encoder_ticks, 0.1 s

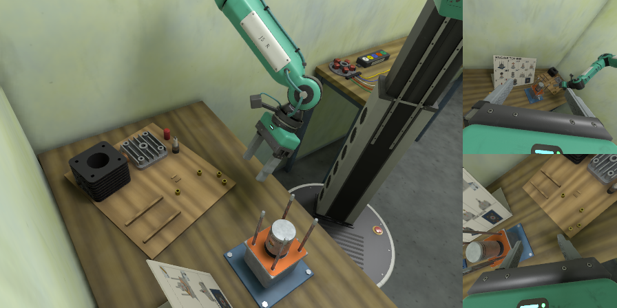R joints 26 68 -85 120 6 -71 -43, 365 -394 178, 40 -30 -87, -80 -58 -16, 74. L joints 26 33 -21 112 -88 66 -24, 556 101 521, 18 -92 -34, -91 -29 29, 110. Torso joints 933. Camera 889 -360 754, -68 -12 -72, -29 95 11
2346,2816,1083,3416,2112,1243,1559,74,2345,2429,1812,3327,1047,2799,1775,110,933

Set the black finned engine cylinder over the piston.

2312,2896,1130,3391,2152,1362,1719,99,2346,2428,1812,3327,1047,2799,1775,110,933
